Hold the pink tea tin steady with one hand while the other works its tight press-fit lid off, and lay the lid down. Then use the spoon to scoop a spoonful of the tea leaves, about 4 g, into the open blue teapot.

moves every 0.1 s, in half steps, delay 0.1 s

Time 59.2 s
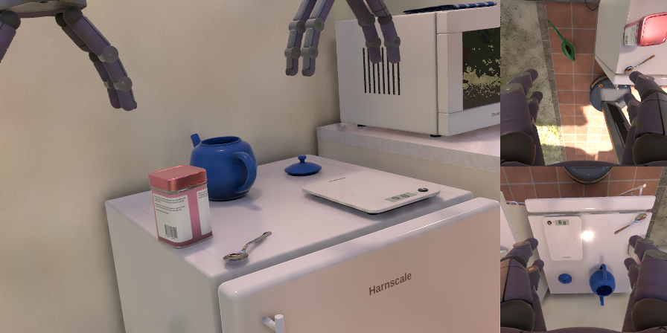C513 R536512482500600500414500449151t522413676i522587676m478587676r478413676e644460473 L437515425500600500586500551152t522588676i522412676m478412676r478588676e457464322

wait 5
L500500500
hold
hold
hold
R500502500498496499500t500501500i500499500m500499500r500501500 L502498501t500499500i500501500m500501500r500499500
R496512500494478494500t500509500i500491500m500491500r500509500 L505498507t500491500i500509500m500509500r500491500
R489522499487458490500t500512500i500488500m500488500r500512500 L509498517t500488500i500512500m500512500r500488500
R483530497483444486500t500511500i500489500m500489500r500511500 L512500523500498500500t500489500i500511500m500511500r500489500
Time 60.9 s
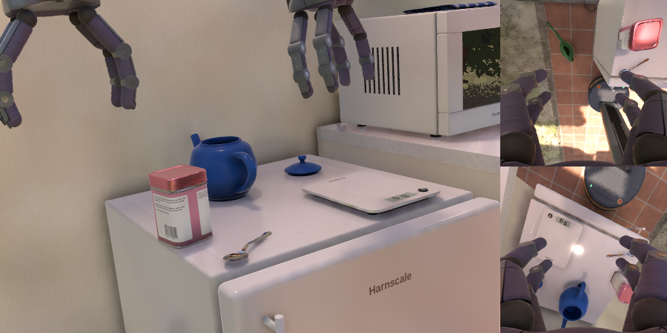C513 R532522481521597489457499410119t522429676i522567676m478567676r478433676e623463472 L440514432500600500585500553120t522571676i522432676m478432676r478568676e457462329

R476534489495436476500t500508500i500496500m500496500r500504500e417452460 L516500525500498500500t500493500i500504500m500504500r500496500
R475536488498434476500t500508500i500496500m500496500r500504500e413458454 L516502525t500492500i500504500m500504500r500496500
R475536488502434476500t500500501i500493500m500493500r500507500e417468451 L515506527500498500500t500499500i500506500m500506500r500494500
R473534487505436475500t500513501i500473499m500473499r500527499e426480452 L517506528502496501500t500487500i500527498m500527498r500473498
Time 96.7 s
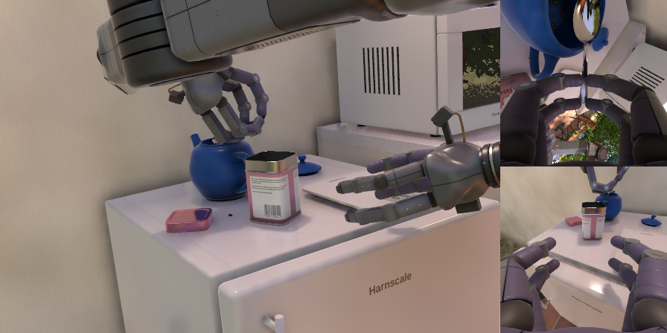C513 R538560457419526553555500584093t522444676i522556676m478556676r478444676e678499467 L498541519564565542523433570000t522510655i522491655m478488656r478512656e481496388

hold
L503500499
hold
hold
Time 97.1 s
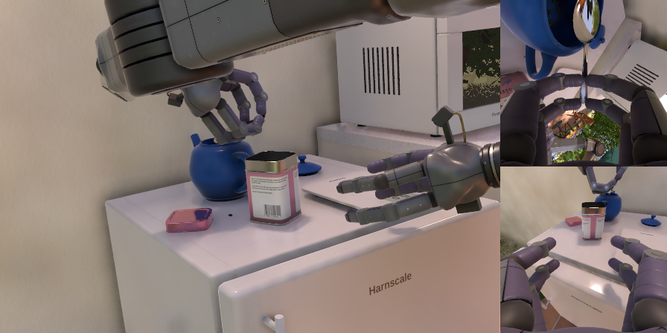C513 R539560457419526553555500584093t522444676i522556676m478556676r478444676e678499467 L498540519564564542522432570000t522510655i522491655m478488656r478512656e481497388

hold
hold
hold
L503464495495494509500
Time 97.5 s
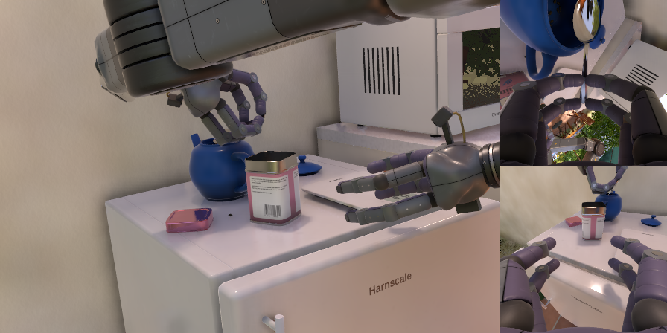C513 R539560457419526553555500584093t522444676i522556676m478556676r478444676e678499467 L498540519564564542522432570000t522510655i522491655m478488656r478512656e481497388

L503436486488486518500
L503442470484474521500
L505472455485464519500
L503486449486460517500
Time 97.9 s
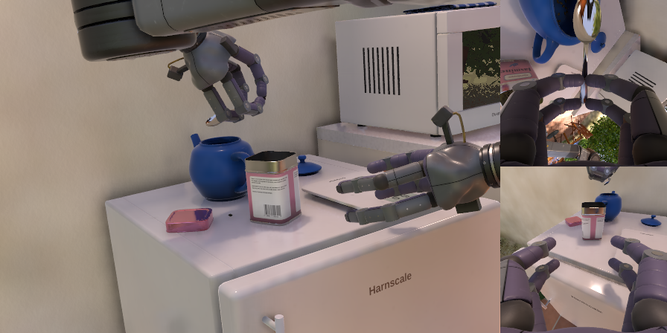C513 R539560457419526553555500584093t522444676i522556676m478556676r478444676e678499467 L499531514546576545517443580000t522510655i522491655m478488656r478512656e471485378

L502490444481454514500e462454440
L504496440477448512500e474448451
L506500437475444511500e486438464
L505506434474442510500
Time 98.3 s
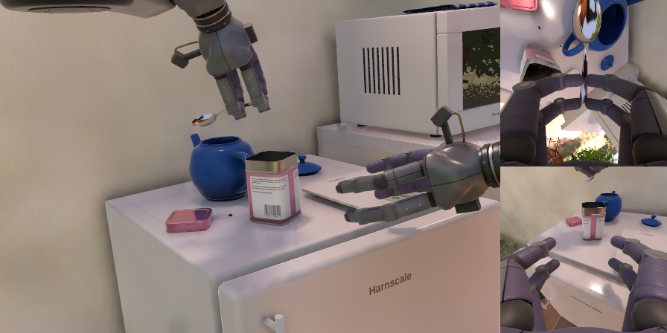C513 R539560457419526553555500584093t522444676i522556676m478556676r478444676e678499467 L498530501520587546489456589000t522510655i522491655m478488656r478512656e464474366

L504514431470440508500
L501526429466438504500
L501542429465436501500
L499560428464434498500
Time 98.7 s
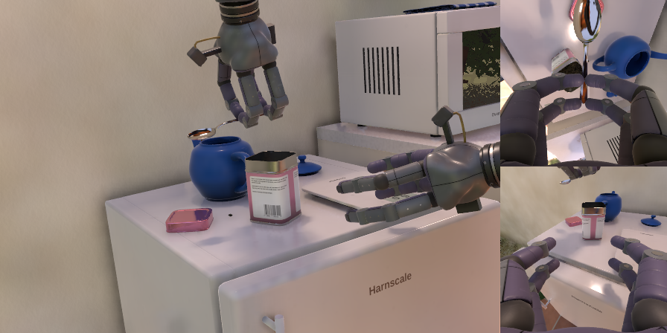C513 R539560457419526553555500584093t522444676i522556676m478556676r478444676e678499467 L498536485499595530449474582000t522510655i522491655m478488656r478512656e465465365

L498578430464434494500e510498519
L500594431467438489500
L497606439473444487500
L497616452480458491500
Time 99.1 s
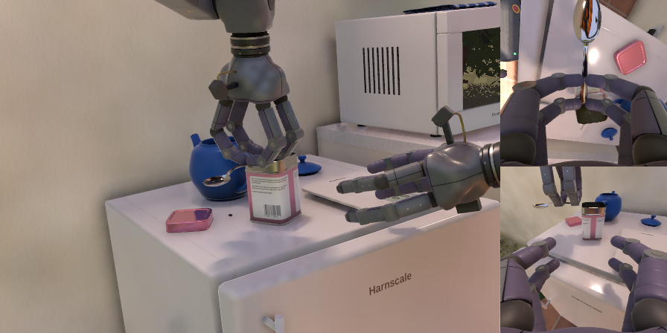C513 R539560457419526553555500584093t522444676i522556676m478556676r478444676e678499467 L497556469497600506416494554000t522510655i522491655m478488656r478512656e465468367

L499610469488472493500
L499586486
L500560496498498499500
L503544499
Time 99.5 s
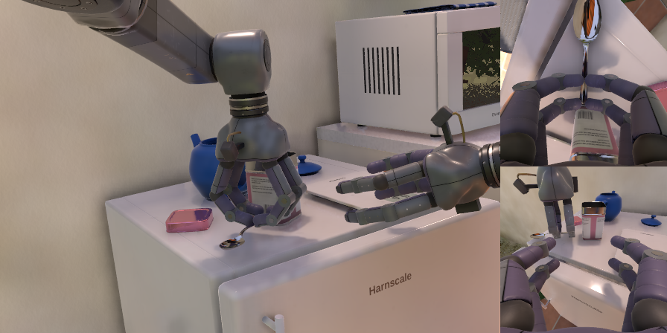C513 R539560457419526553555500584093t522444676i522556676m478556676r478444676e678499467 L497576465500600500410500543000t522511655i522491655m478488656r478512656e466476369

L502530501500500500500t500499500i500502499m500506496r500493496
L500514500t500499500i500501500m500501499r500499499
Lt500501500i500499500m500497501r500503501
Lt500503500i500498500m500494502r500507502
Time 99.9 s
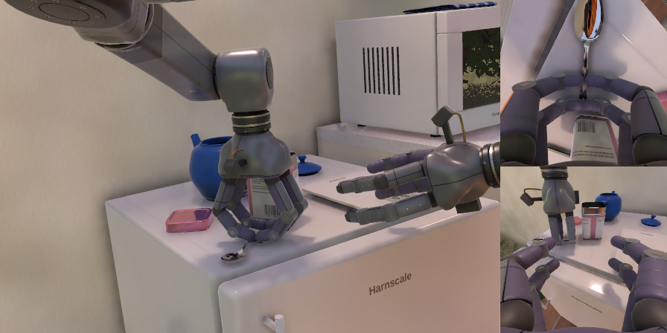C513 R539560457419526553555500584093t522444676i522556676m478556676r478444676e678499467 L497579465500600500410500543001t522511655i522490656m478490654r478510654e466478370

Lt500505500i500496500m500494501r500507501
Lt500507501i500491500m500493501r500507501
hold
Lt500504500r500503500
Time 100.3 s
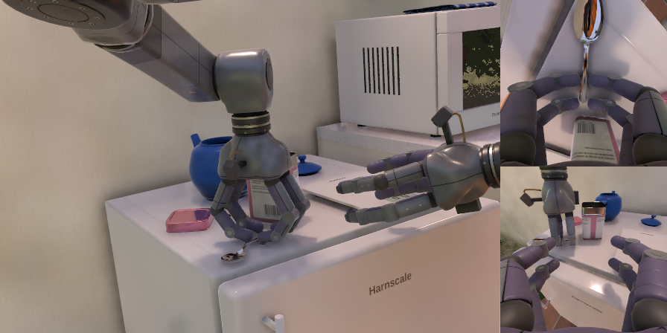C513 R539560457419526553555500584093t522444676i522556676m478556676r478444676e678499467 L497580465500600500410500543015t522518656i522483655m478482656r478518656e466478370

Lt500502500
hold
L500500500
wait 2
L500480500
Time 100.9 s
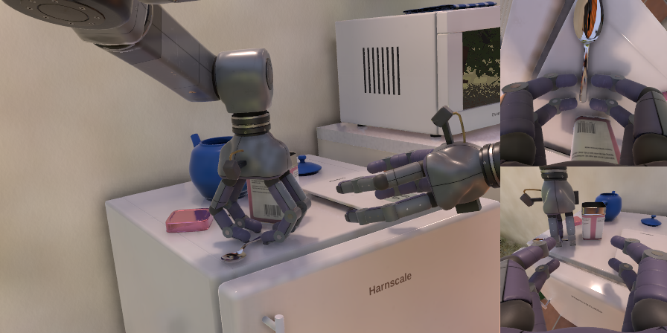C513 R539560457419526553555500584093t522444676i522556676m478556676r478444676e678499467 L497580465500600500410500543020t522520656i522481655m478481656r478520656e466478370

L500460500t500504500i500496500m500496500r500504500
L500436500t500510501i500489500m500490500r500510500e498470492
L501420498e499460490
L500402500t500506500
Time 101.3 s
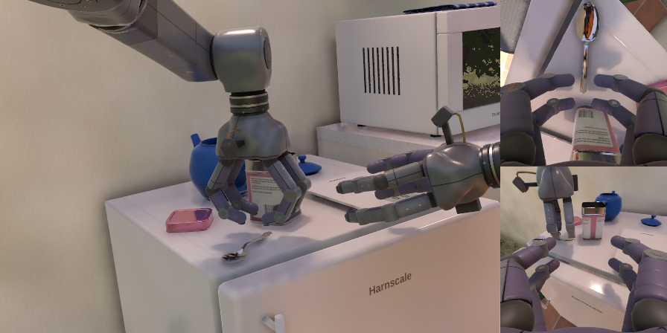C513 R539560457419526553555500584093t522444676i522556676m478556676r478444676e678499467 L497567465500600500410500543036t522528656i522473656m478473656r478527656e465472368

L500398500
L500412500
L500438500
L500468500
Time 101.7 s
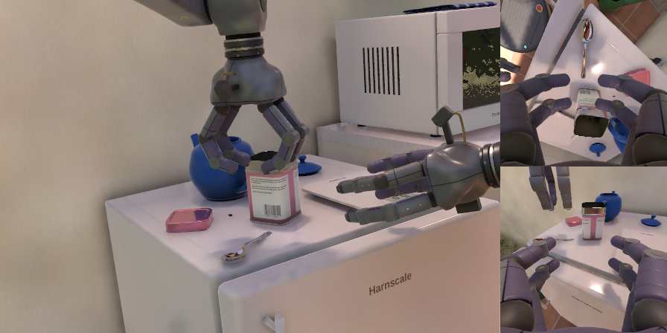C513 R539560457419526553555500584093t522444676i522556676m478556676r478444676e678499467 L497548465500600501410500543041t522530656i522470656m478471656r478529656e465466365

hold
hold
hold
L489472475t500503500i500497500m500496500r500504500
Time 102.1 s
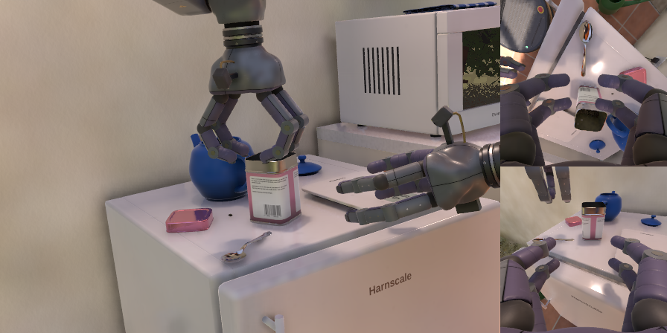C513 R539560457419526553555500584093t522444676i522556676m478556676r478444676e678499467 L497547465500600500410500543041t522530656i522470656m478471656r478529656e465465365

L477444451t500507507i500489513m500488513r500512513
L471432440t500512517i500486519m500485518r500515519
L476442445t500511516r500511515
L484466471t500506510
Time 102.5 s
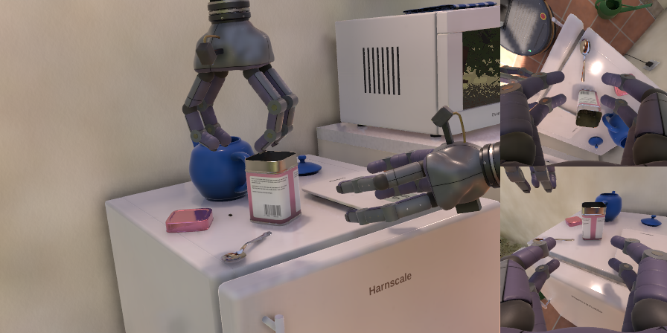C513 R539560457419526553555500584093t522444676i522556676m478556676r478444676e678499467 L492535454500600501410500543067t522542671i522456673m478455673r478545673e461462352

L495490493
hold
Lt500501500
Lt500502500
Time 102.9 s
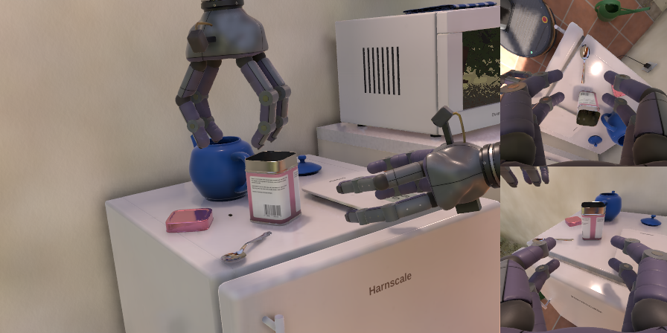C513 R539560457419526553555500584093t522444676i522556676m478556676r478444676e678499467 L491534453500600500410500543069t522543674i522455674m478455674r478545674e461462351

hold
hold
hold
hold
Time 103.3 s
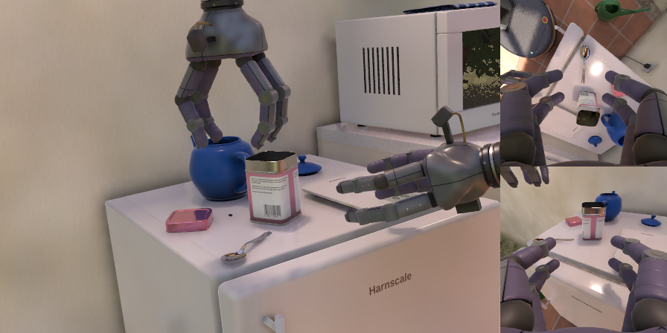C513 R539560457419526553555500584093t522444676i522556676m478556676r478444676e678499467 L491534453500600500410500543070t522545674i522455674m478455674r478545674e461462351

hold
hold
hold
hold
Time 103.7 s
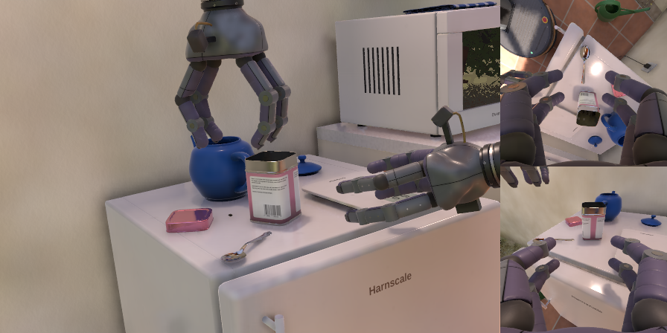C513 R539560457419526553555500584093t522444676i522556676m478556676r478444676e678499467 L491534453500600500410500543070t522545674i522455674m478455674r478545674e461462351

hold
hold
hold
hold
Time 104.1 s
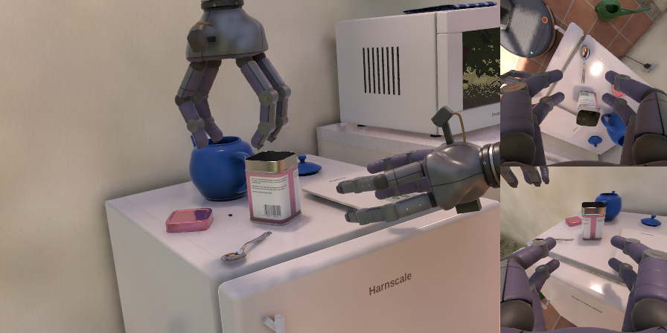C513 R539560457419526553555500584093t522444676i522556676m478556676r478444676e678499467 L491534453500600500410500543070t522545674i522455674m478455674r478545674e461462351

done
